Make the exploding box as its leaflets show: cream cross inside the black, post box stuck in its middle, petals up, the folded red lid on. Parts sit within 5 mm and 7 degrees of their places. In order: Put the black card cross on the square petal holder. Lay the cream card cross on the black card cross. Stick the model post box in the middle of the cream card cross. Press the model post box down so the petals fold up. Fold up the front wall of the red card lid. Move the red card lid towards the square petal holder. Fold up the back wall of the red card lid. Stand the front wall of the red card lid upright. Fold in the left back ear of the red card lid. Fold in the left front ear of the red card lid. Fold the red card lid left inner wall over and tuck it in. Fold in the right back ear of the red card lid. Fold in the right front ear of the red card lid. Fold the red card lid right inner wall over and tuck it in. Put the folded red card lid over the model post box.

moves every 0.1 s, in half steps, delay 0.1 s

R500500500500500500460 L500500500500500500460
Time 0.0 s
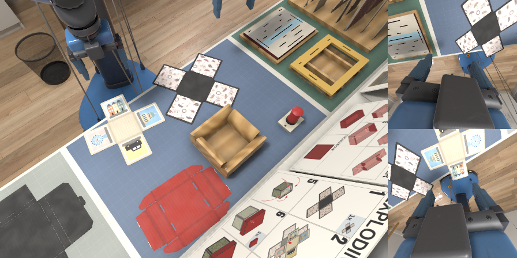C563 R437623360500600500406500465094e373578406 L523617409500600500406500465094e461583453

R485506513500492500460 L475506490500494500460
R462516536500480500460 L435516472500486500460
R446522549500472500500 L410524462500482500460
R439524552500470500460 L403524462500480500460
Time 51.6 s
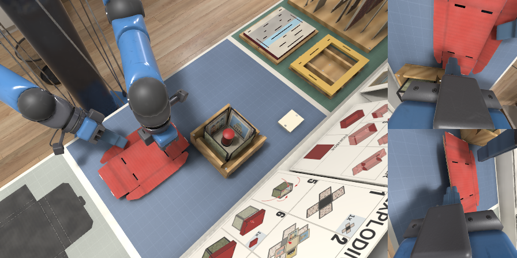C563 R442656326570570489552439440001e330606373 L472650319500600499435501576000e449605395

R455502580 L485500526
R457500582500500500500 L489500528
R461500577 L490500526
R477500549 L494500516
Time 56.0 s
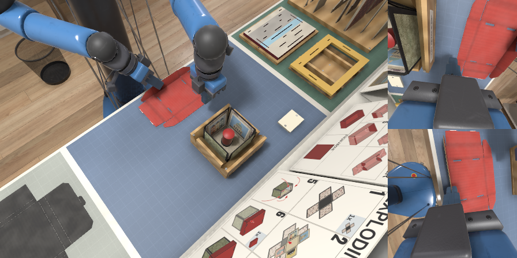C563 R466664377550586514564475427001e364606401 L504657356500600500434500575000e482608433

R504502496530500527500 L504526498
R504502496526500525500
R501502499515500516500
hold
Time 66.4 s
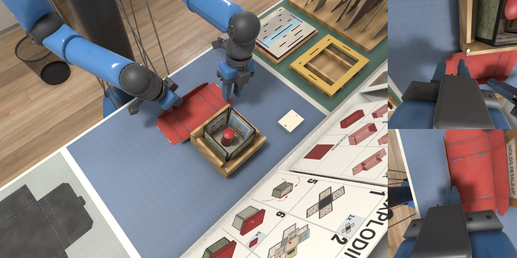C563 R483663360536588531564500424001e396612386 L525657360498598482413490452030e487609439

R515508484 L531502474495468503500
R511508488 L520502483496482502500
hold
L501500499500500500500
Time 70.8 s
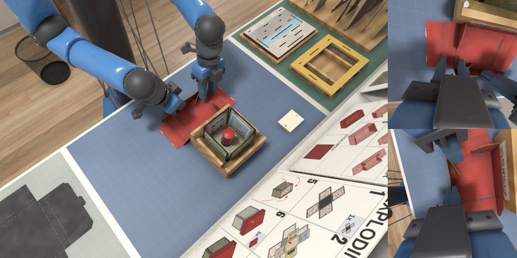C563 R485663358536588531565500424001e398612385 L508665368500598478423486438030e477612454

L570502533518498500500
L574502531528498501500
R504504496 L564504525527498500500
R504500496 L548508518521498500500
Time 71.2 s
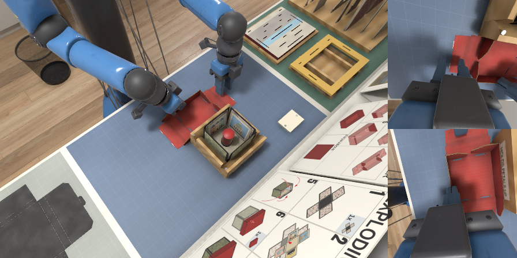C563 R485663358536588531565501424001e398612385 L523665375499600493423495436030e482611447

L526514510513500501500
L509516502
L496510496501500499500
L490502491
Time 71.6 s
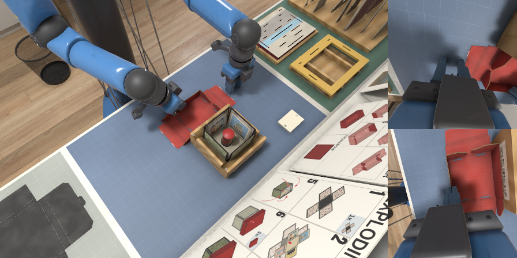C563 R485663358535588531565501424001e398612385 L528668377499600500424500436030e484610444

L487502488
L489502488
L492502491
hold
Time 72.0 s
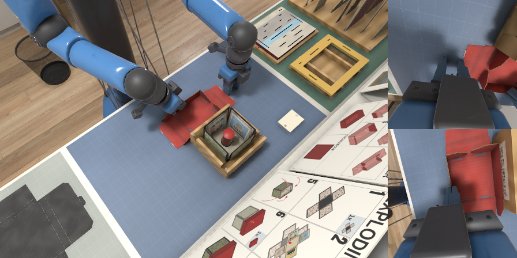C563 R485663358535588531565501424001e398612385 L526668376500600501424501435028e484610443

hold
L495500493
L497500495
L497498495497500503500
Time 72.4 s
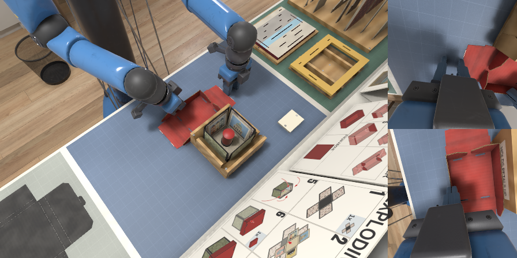C563 R484663358535588531565501424001e398612385 L526668376500600501424501435028e484610443

L497494495495500506500
L497490495488500513500
L495492493480500522500
R507502495 L495494493476502527500
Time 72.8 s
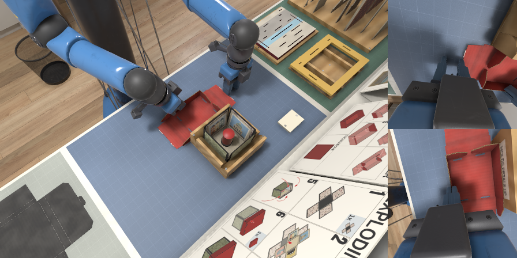C563 R484663358535588531565501424001e398612385 L525667376494600495424492435029e485610445

R507506495 L494494495475502528500
R507508495 L493492493476500530500
R507510495 L491494492476500530500
L491494492475500528500
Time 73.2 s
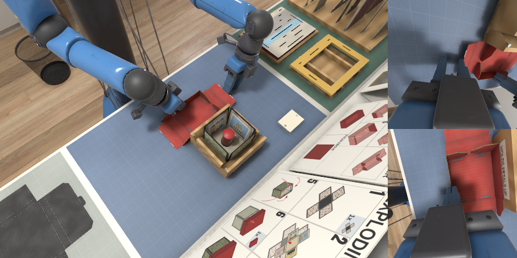C563 R484663358536588531565501424001e398612385 L524665375473594478428465439029e487610446

L490494491475500528500
L490494491476500530500
L491494489476502530500
L488492487476502530500
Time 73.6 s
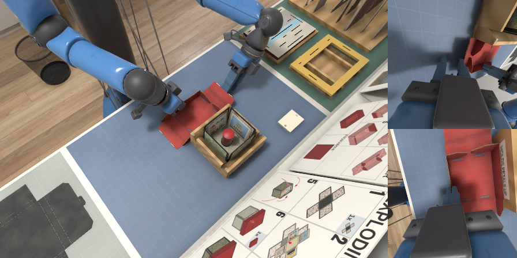C563 R484663358536588531565501424001e398612385 L522663373454580462439440448030e489610447

L486488482477500525500
L483484483487500515500
L482482481
L477484477
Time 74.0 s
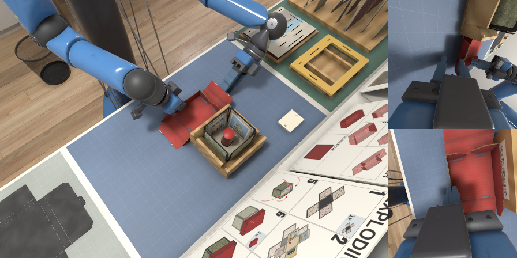C563 R484663358536588531565501424001e398612385 L519660370443567452448426457030e490610447

L474488475
L474492475
L473494473
L474500475501500499500
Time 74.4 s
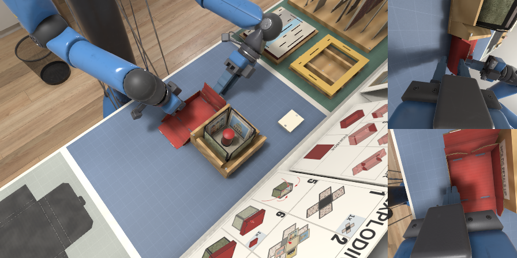C563 R484663358536588531565501424001e398612385 L513657365443567452448426457030e488610447

L477504477505500494500
L482504481511500488500
L486506485516500482500
L489510488520500478500
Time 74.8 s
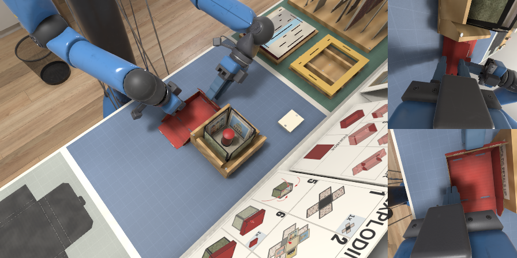C563 R484663358536588531565501424001e398612385 L508658361448574457443432453030e486610446

L494514492523500475500
L497516495524500473500
L500518497524500473500
L503518500524500473500
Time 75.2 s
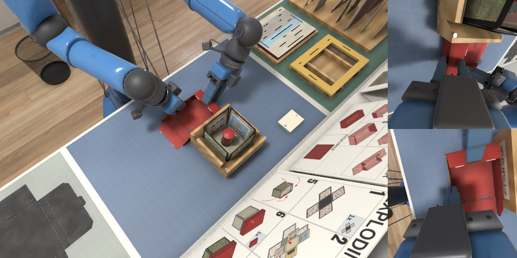C563 R484663358536588531565501424001e398612385 L506660359465589470432454443030e484610443

L504518501524500473500
L507516504524500473500
R505510497 L509512505524500473500
L509508505524500473500
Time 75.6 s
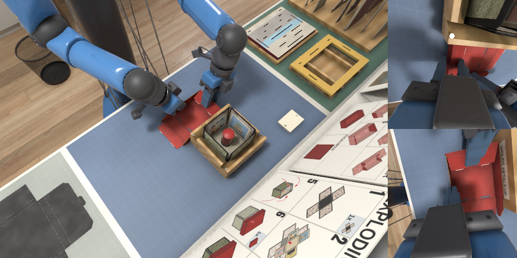C563 R484663358536588531565501424001e398612385 L507663360485598487425480436030e483609439

L507506501523500475500
L506504500515500484500
hold
hold
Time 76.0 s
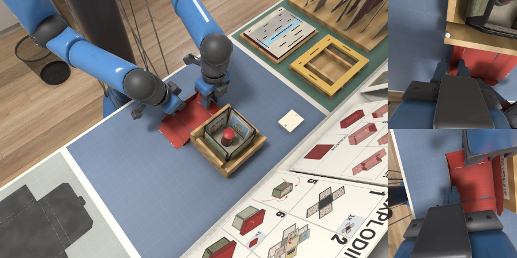C563 R484663358536588531565501424001e398612385 L508664361500600500424500435030e482608436

hold
L503502500500500500470
hold
hold
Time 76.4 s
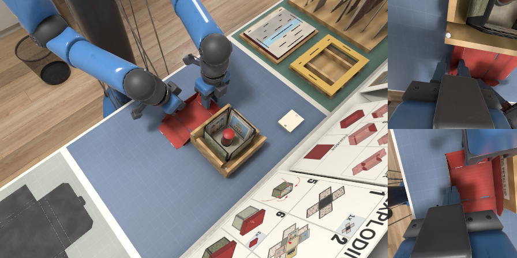C563 R484663358536588531565501424001e398612385 L508664361500600500424500435030e482608436

hold
hold
hold
hold
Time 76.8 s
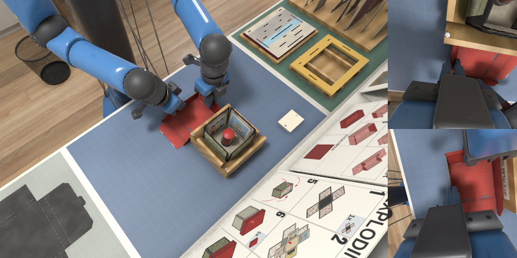C563 R484663358536588531565500424001e398612385 L507664360499600499424499435011e482609436

hold
L503500500
hold
hold
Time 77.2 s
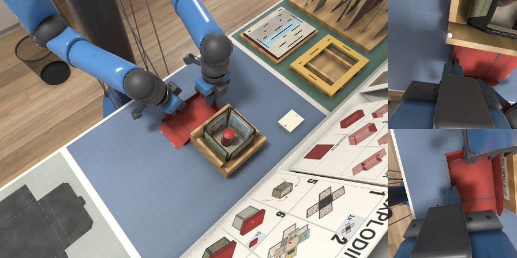C563 R484663358536588531565501424001e398612385 L508664361500600500424500435005e482608436

hold
L501504499500502500497
L501506499500502500508
L500510497
L500512497
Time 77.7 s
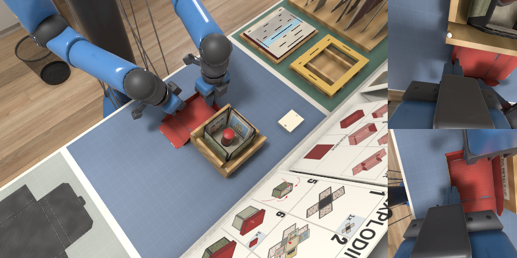C563 R484663358536588531565500424001e398612385 L508664361500600501424500435005e482608436

hold
L501510499500502503508
hold
hold
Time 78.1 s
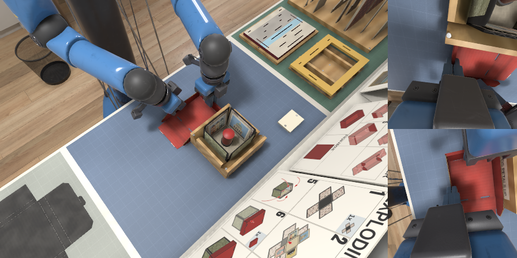C563 R484663358536588531565500424001e398612385 L508664361500600500424500435006e482608436

hold
hold
R503502497500500500500 L503502497500500500500
hold
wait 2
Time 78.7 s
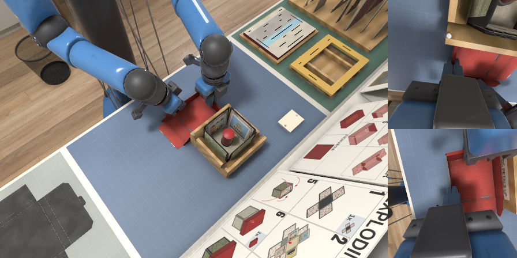C563 R484663358535588531565501424001e398612385 L508664361500600501424500435006e482609436

R500500500500500500500 L500500500500500500500
hold
hold
hold
R501500499
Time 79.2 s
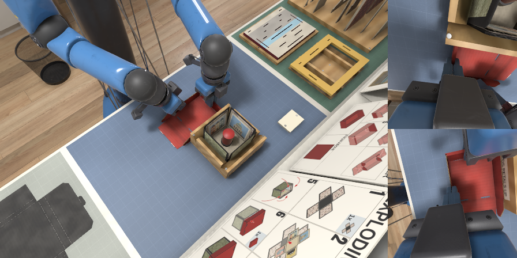C563 R484663358535588532565501424001e398612385 L508664361500600501424500435006e482609436

R501500499500500500529 L501500499500500500524
hold
hold
hold
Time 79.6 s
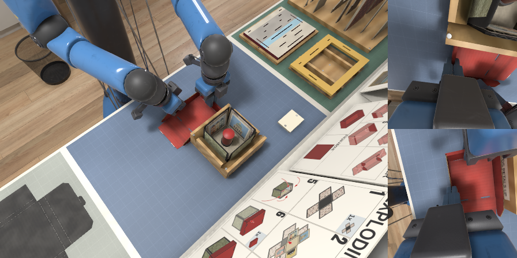C563 R485663358535588532565501424013e398612385 L508664361500600501424500435006e482608436

hold
hold
hold
hold
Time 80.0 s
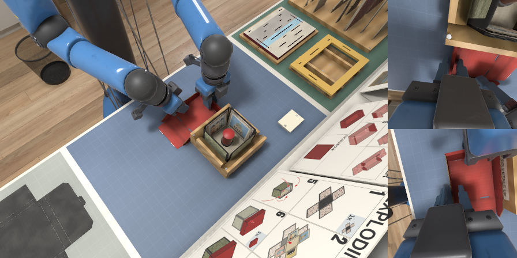C563 R485663358535588532565501424030e398612385 L508664361500600501424500435030e482608436

hold
hold
R500490500499502499500 L500490500
R499472499 L500472500
R494466495497508503500 L497464500497508500500
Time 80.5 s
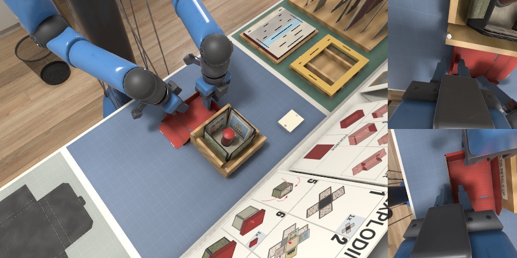C563 R484660357536588531565500424030e398612385 L508662361500600501424500435030e482608436

R488474484498522509500 L495472503493520499500
R484486475496536510500 L493484507491530498500
R481492470496542513500 L492492506488538495500
R478496467495544514500 L491496508487542496500
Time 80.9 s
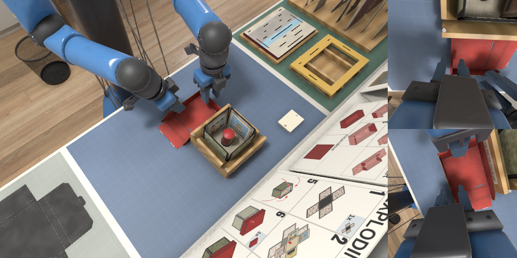C563 R481656352535591520545502411030e396612387 L507657362501600494412498453030e481610440

R478498464495546514500 L491496508487544496500
R480498466495546514500 L489496506486544495500
R481498464495546514500 L489498506486544495500
R482498466496546513500 L489498506488544495500
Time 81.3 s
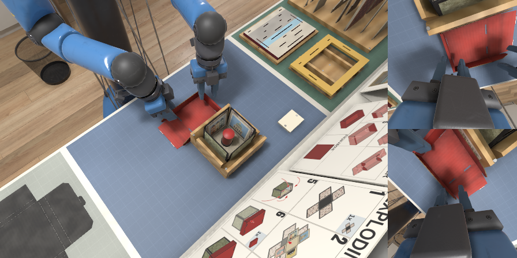C563 R477656345529595505511502401030e395612387 L504657363500599483401498485030e478611448

R488498468498546511500 L488498505488542495500
R493500469503546508500 L486500504486542498500
R497500470507548504500 L486500504486544504500
R500500473509548502500 L483500504486544506500
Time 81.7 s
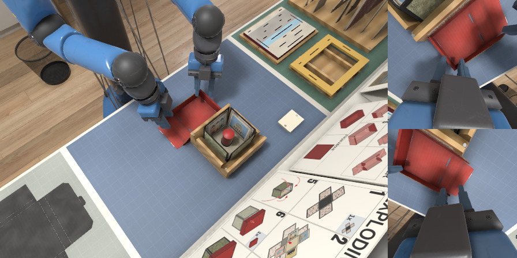C563 R475656338524597498475504403030e397612386 L501657364494596474402499519030e477612453

R504502474510546501500 L482500502486542506500
R506502473508546500500 L483500504489542506500
R507502474508548500500 L482500502489544506500
R511504472508546500500 L482500502486544506500
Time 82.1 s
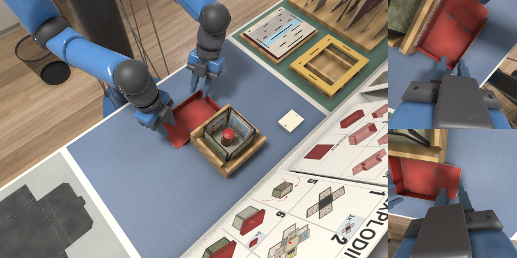C563 R476656332522597497442511419030e400612383 L498656365480593469413498550030e476612455

R518504468508540500500 L482502502486544506500
R536504457506528500500 L483506504489540506500
R561504444 L486510504490534505500
R560504451 L490524502495522503500
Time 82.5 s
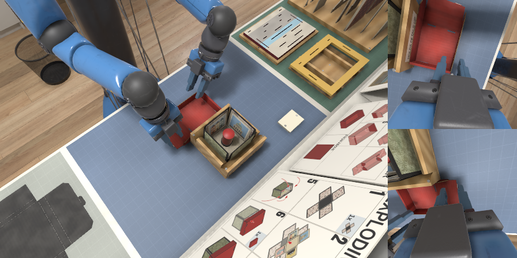C563 R484657322522597496426514434030e410610375 L494658365467589469432500574030e477612454

R530502476500500500500 L496538502499510501500
R505500497 L499536501
L499516501
hold
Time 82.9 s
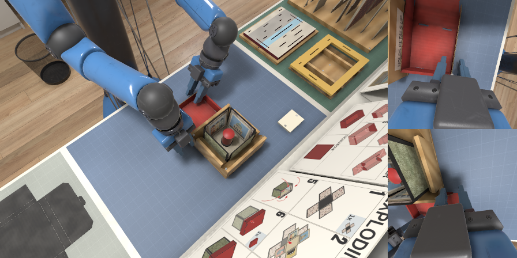C563 R488658319522598496426514434030e413608372 L493664365464589470436500577030e477612454

hold
hold
L500500500500500500470
hold
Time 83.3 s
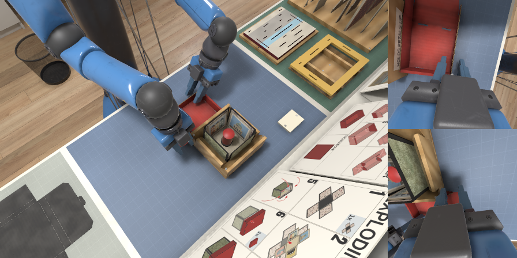C563 R488658319522598496426514434030e413608372 L493664365465589470436500577030e477612454

hold
hold
L500500500
hold
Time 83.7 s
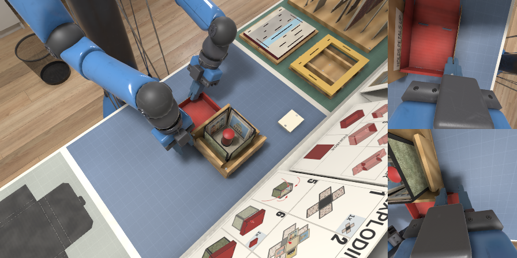C563 R488658319522597496426514434030e413608372 L493664366465589470436500577001e477612454

hold
hold
R500512500 L500500500500498500500
R503536500500498500500 L500500500499496501500
R498542509 L501502499
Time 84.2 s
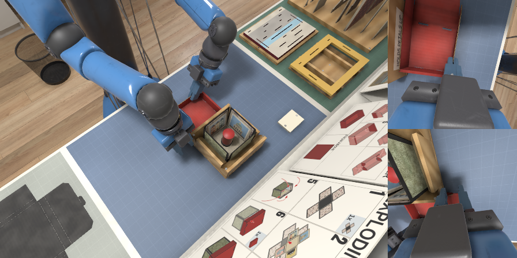C563 R488661319522598496427514433030e413608372 L493664365465588469435500576001e477612454

R487528521 L504504496
R479512532 L505504494
R480504541
R490502544
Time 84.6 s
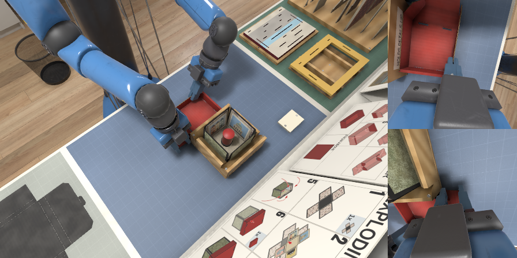C563 R484665326522597496427514433030e408610377 L493664365464588470435499576001e477612454

R505502545
R521502540
R533500532
R538500518
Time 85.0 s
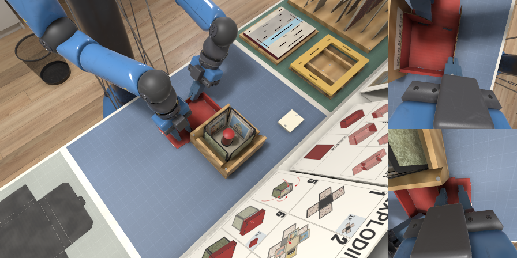C563 R488665335522597496427514433030e407611380 L493664365464588470435499576001e477612454

R535500499
R525500490
R512500492
R491500498
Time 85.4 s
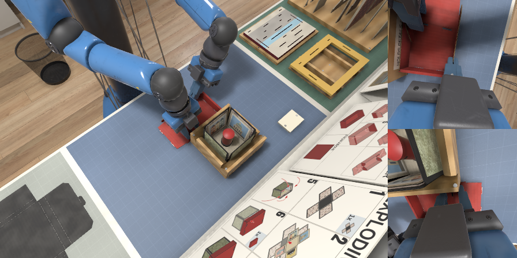C563 R493665335522598496427514433030e411610378 L493664365464588470435499576001e477612454

R469496502
R453488501
R449476494
R446474503
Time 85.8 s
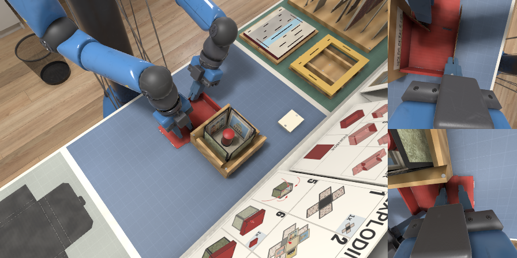C563 R484662335522597496427514433030e404611381 L493664365464588470435499576001e477612454

R441480525
R436488545
R432496555
R447514547
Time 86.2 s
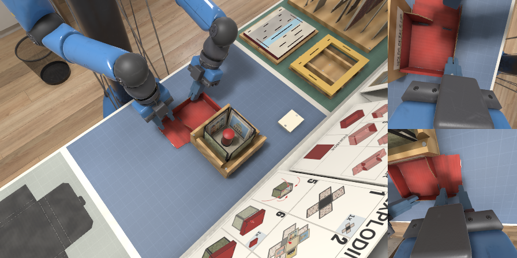C563 R469659343522597496427514433030e391612390 L493664365464588470435499576001e477612454

R473536530
R503538505
R527522481
R542508468
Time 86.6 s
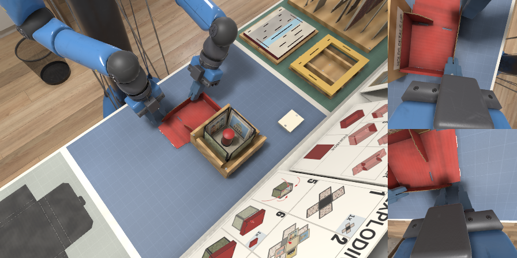C563 R468665346522597496427514433030e389612391 L493664365464588470435499576001e477612454

R549502469
R550500486
R547500510
R536500526
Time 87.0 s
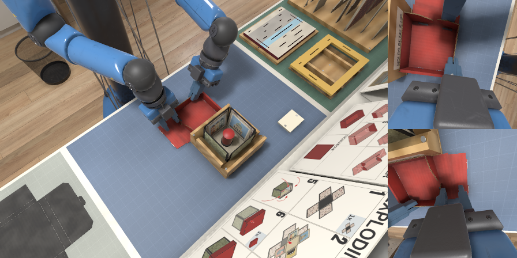C563 R479665343522598496427514433030e397612386 L493664365464588470435499576001e477612454

R515500535
R503500530
hold
R500502494
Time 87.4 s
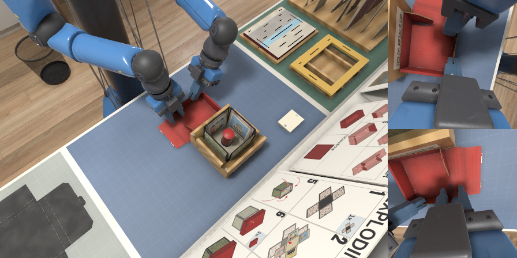C563 R481665348522597496427513433029e397612387 L493664366464588470435499576001e477612454

R496502472
R485500454501500501500
R470500446502500504500
R460502440502500513500
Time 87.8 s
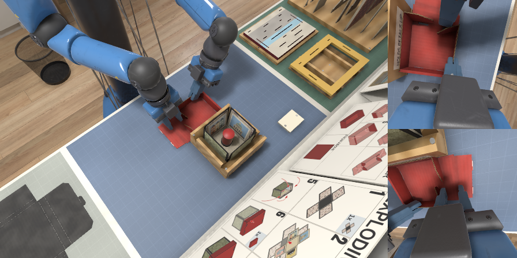C563 R477665340521598497427513433030e398612385 L493664365464588470435499576001e477612454

R457502434503502524500
R462502437504502528500 L502502494
R470506446504502525500 L504496496
R481512464502500518500 L504494496
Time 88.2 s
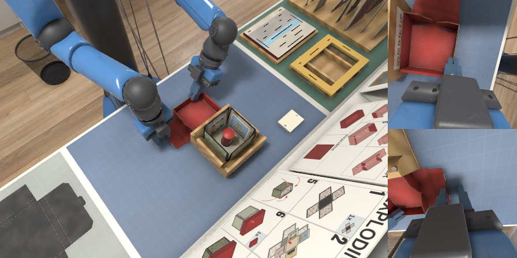C563 R468666327503600500425502434030e405611378 L493664365464588470435499576001e477612454

R492516485
R500512500
R508506509
R513502512
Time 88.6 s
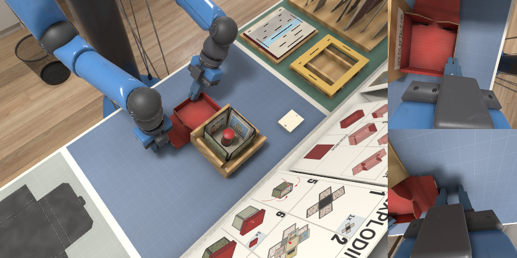C563 R468668326500600500425500434029e407610377 L493664365464588470435499576001e477612454

R515502510
R512502508
hold
hold
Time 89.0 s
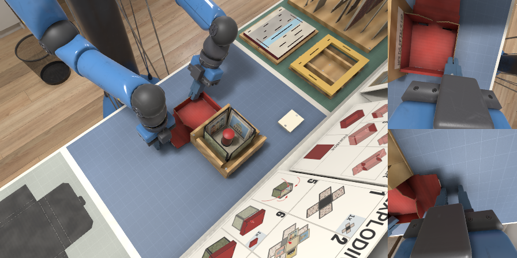C563 R469668327499600500425499434028e407610377 L494664366464589470434499576001e477612454

hold
R506500502501500499500
R506498502503500497500
R506494502505500494500
R506492503512500487500
R506492503519500479500
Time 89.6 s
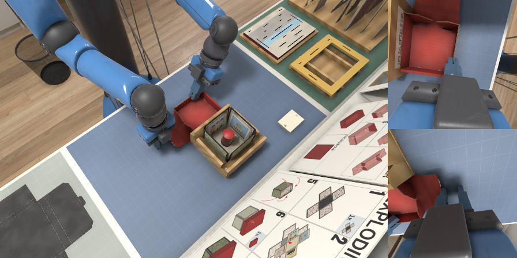C563 R470667327502600502425503434029e407610377 L494664366464589470434499575001e477612454

R506492503524500473500 L501500493
R506492505524500470500 L501504493
R506492505524500470500 L501506493
R509492505525500472500 L501504493
